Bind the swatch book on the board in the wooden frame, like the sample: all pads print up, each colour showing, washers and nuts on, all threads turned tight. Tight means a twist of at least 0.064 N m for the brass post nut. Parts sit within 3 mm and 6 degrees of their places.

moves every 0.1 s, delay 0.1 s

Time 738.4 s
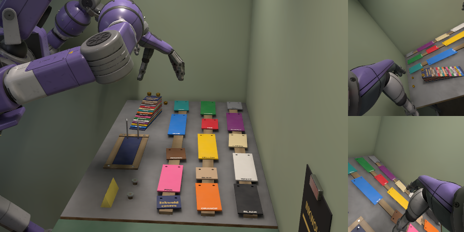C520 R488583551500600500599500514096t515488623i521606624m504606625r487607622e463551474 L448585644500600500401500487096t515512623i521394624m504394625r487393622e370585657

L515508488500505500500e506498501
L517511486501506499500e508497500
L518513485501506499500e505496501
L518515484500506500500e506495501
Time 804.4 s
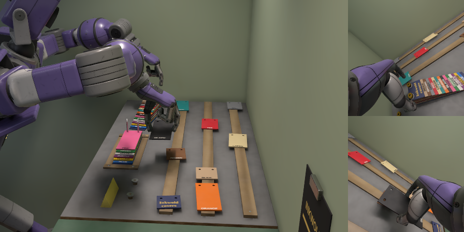C520 R489613528502600500600498493036t515510624i516578625m506545563r490543556e464553452 L475610631500600500400500506048t515497625i515410626m506457574r490460566e382577658

R462499539
R462499539
R464501537
R469505532
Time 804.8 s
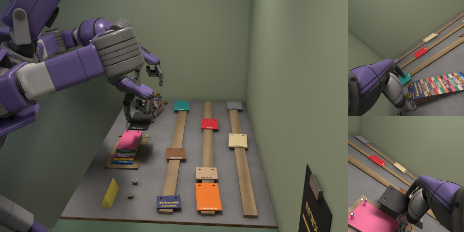C520 R473613544502600499600498493036t515510624i516578625m506545563r490543556e469548474 L475610631500600500400500506048t515497625i515410626m506457574r490460566e382577658

R476509525
R486511514
R495510505
R499507500
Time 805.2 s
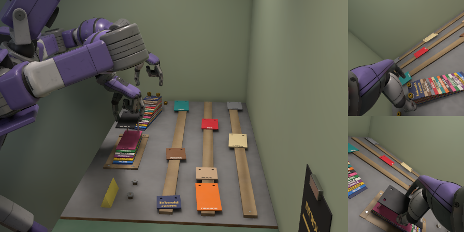C520 R464617553502600499600498493036t515510624i516578625m506545563r490543556e471549490 L475610631500600500400500506048t515497625i515410626m506457574r490460566e382577658

R500503500501500500500
hold
hold
hold
R501501499
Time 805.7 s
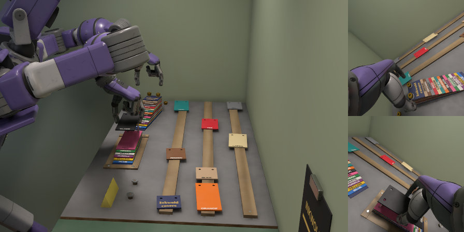C520 R464618553502600500600498492036t515510624i516578625m506545563r490543556e471550490 L475610631500600500400500506048t515497625i515410626m506457574r490460566e382577658

R502503499
R502504499500501500500t502515499i500487498
R502504500
R501505500
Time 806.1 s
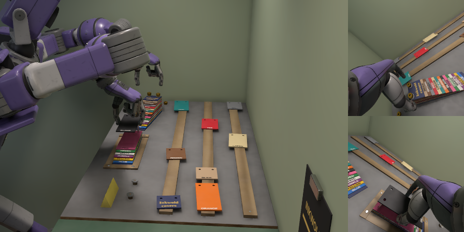C520 R465619553502600500600498492036t516510624i515578625m506545563r490543556e471551490 L475610631500600500400500506048t515497625i515410626m506457574r490460566e382577658

R500506500
R500507500
R500507500
R500505500
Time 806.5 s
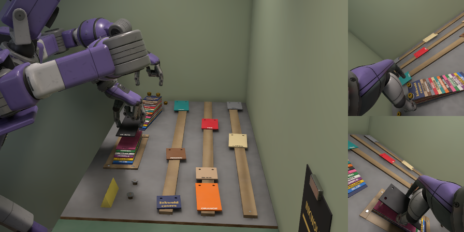C520 R465622553502600500600498492036t516510624i514578625m506545563r490543556e472552491 L475610631500600500400500506048t515497625i515410626m506457574r490460566e382577658

hold
hold
Rt499515499i502487499
hold
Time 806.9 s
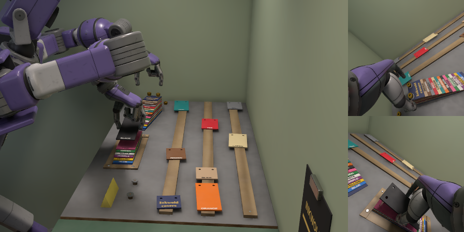C520 R465623553502600500600498492036t516510624i514578625m506545563r490543556e472553491 L475610631500600500400500506048t515497625i515410626m506457574r490460566e382577658

hold
hold
hold
hold
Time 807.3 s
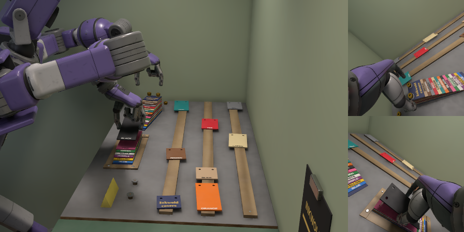C520 R465623553502600500600498492036t515510625i515578626m506545563r490543556e472553491 L475610631500600500400500506048t515497625i515410626m506457574r490460566e382577658

R499496500
R499493499e497492500
R499497499
R499504499
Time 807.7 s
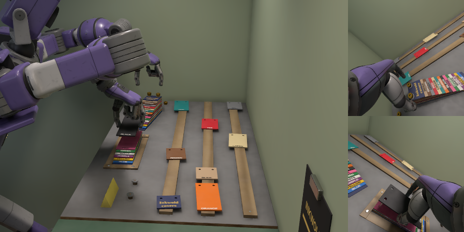C520 R465621553502600500600498492036t515510625i515578626m506545563r490543556e471552491 L475610631500600500400500506048t515497625i515410626m506457574r490460566e382577658

R500505500
hold
hold
hold
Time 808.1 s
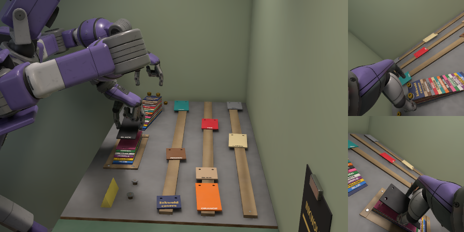C520 R465623553502600500600498492036t515510624i515578626m506545563r490543556e471552491 L475610631500600500400500506048t515497625i515410626m506457574r490460566e382577658

hold
R500496500
R500492500
R501490500
R501492501
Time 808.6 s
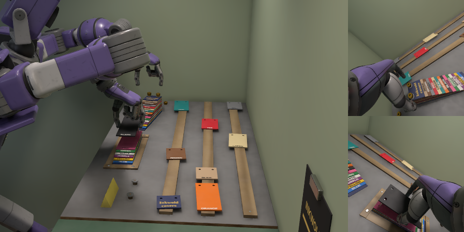C520 R465621553502600500600498492036t515510625i515578626m506545563r490543556e471551491 L475610631500600500400500506048t515497625i515410626m506457574r490460566e382577658

hold
R500499500
hold
hold
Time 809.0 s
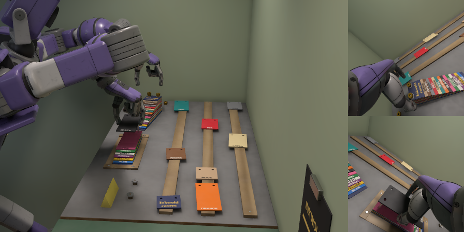C520 R465619553502600500600498492036t515510625i515578626m506545563r490543556e471550490 L475610631500600500400500506048t515497625i515410626m506457574r490460566e382577658

hold
R499501500
R499503500500499500500
R499505500
R500506500
R500507500
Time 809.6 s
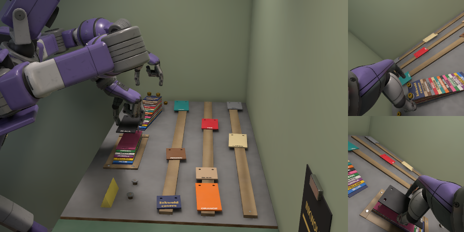C520 R465620553502600500600498493036t515510625i515578626m506545563r490543556e471551490 L475610631500600500400500506048t515497625i515410626m506457574r490460566e382577658

R500507500
hold
R500502500
hold
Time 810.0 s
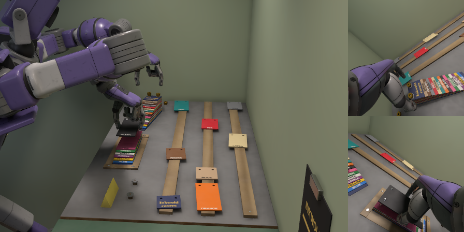C520 R465623553502600500600498492036t515510625i515578626m506545563r490543556e471552491 L475610631500600500400500506048t515497625i515410626m506457574r490460566e382577658

R500500500
hold
hold
R500505500
R500511500499500500500
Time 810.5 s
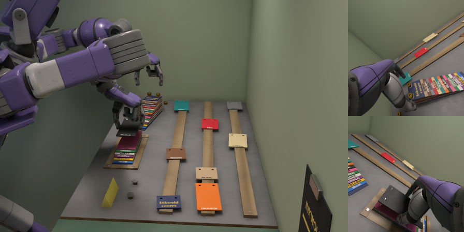C520 R465623553502600500600498493036t515510625i515578626m506545563r490543556e472552491 L475610631500600500400500506048t515497625i515410626m506457574r490460566e382577658

R500517500
R500519501
R500515500
R500510500
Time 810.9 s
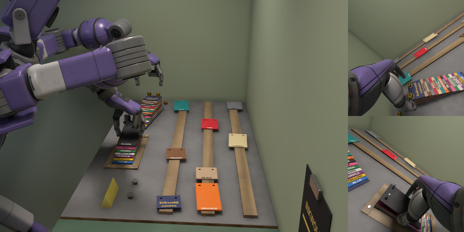C520 R465630553502600499600498493036t515510625i515578626m506545563r490543556e472556493 L475610631500600500400500506048t515497625i515410626m506457574r490460566e382577658

R500505500
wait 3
Rt500507500i501493499
R500499500t499500500i500499500
Rt500499500i500501500
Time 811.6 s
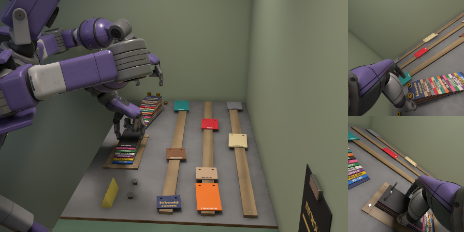C520 R465632553502600499600498493036t515510625i515578626m506545563r490543556e473558494 L475610631500600500400500506048t515497625i515410626m506457574r490460566e382577658

R500498500t500499500i500502500
R500493500t500498500i500502500
R500485500t500497500i500503500
R500472499t500492500i500510500m500499504r500498504
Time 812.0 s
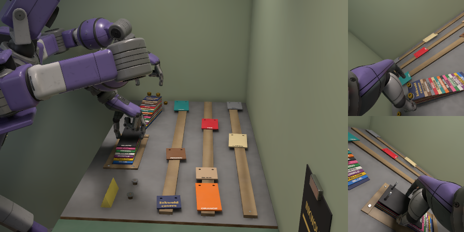C520 R465630553502600499600498493039t514508625i515581626m506545563r490543556e473557493 L475610631500600500400500506048t515497625i515410626m506457574r490460566e382577658

R503462496t500495500m500500506r500497506
R512466483t500498500m500500507r500497507
R522476468m500500506r500499506
R529489458500499500500m500499505e492496442
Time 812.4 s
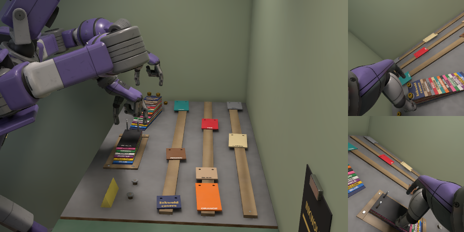C520 R467617550502600499600498493050t514502625i515590626m506544568r490540561e471549486 L475610631500600500400500506048t515497625i515410626m506457574r490460566e382577658

R532497454r500500503
R532500454500499500500m500500502
R532500455500499500500
R533500453t501500500
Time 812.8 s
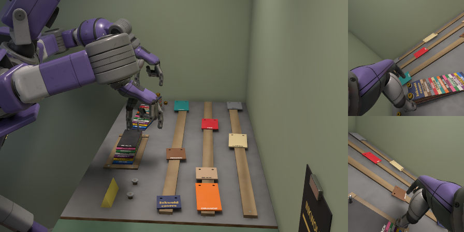C520 R479614532502600500600498494049t514503625i515590626m506543573r490540566e467550460 L475610631500600500400500506048t515497625i515410626m506457574r490460566e382577658

R532500453500499499500e474512450
R533500453
R532500454500499500500
R532501454500499500500
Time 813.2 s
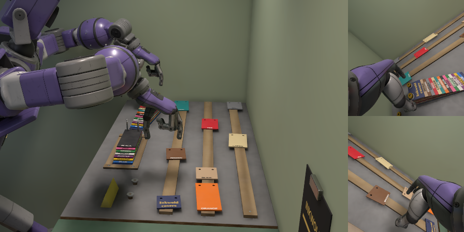C520 R493614512502600500600498495049t515503625i515590626m506544574r490540566e456556438 L475610631500600500400500506048t515497625i515410626m506457574r490460566e381577658

R533503453
R531507455499499500500
R531513455499499500500
R529520458500498499500e485512487
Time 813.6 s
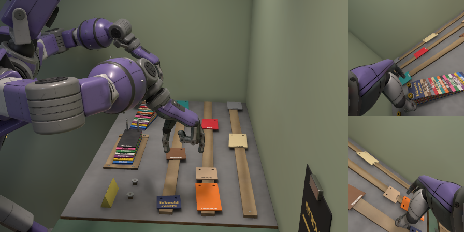C520 R507616492501600500600499497049t515503625i515590626m506544574r490540566e446563426 L475610631500600500400500506048t515497625i515410626m506457574r490460566e381577658

R527526461e489509491
R521529470
R514529480
R507523490
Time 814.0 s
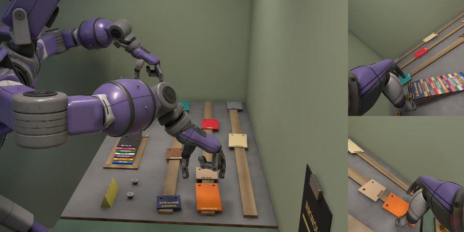C520 R518626476501600500600499499049t515503625i515591626m506544574r490540566e441568422 L475610631500600500400500506048t515497625i515410626m506457574r490460566e381577658

R502515497
R500507500
hold
hold
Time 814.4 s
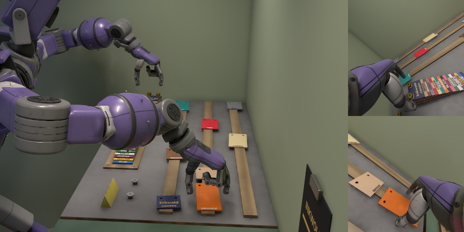C520 R520633473502600500600498499049t515503625i515591626m506544574r490540566e441570422 L475610631500600500400500506048t515497625i515410626m506457574r490460566e382577658

hold
hold
R500507501t500504500i500496500
R500513501
R500510500i500496500
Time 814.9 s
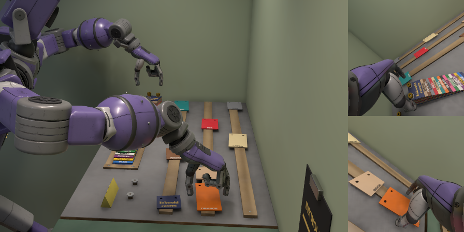C520 R520635474502600500600498499046t515505625i515589626m506544574r490540566e441570422 L475610631500600500400500506048t515497625i515410626m506457574r490460566e382577658

Rt500503500i500496500
R500500500t500503500i500496500
Rt500503500i500496500
Rt500503500i500496500
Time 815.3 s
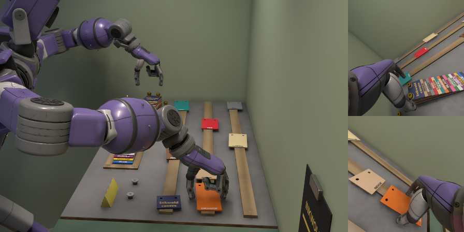C520 R520637474502600500600498499039t515509625i515583626m506544574r490540566e442571422 L475610631500600500400500506048t515497625i515410626m506457574r490460566e382577658

R500499500t500503500i500495500
R500494501t500503500i500495500
R499487502t500501500i500498500
R495477507t500506500i501494500m500500499r500500499
R490468514t500511499i501490499m500500497r500500497
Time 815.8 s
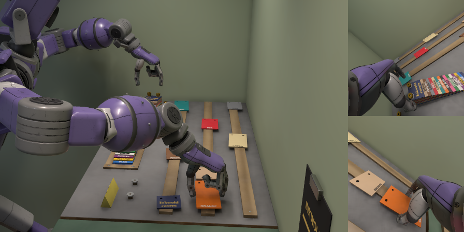C520 R520634474502600500600498499037t515510625i515580626m506544574r490540566e442570422 L475610631500600500400500506048t515497625i515410626m506457574r490460566e382577658

R484464523t501513499i502488499
R479465531t501514498i501486498m500500497r500500497
R475472536500501501500t501514499m500500497r500500497e510483510
R473480539m500500497
